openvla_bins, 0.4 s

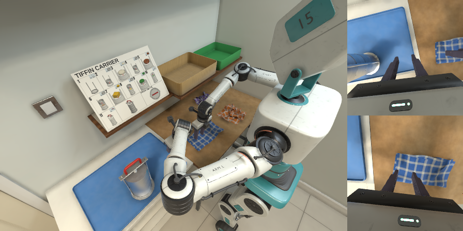R 167 130 1051, -1 66 75, 75 -49 44, 48. L -7 181 894, -18 51 84, 75 -48 45, 46. Base. Camera 900, -5 -73 -69

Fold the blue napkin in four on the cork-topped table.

110 146 140 131 133 131 96 128 128 128 128 128 128 91 128 128 128
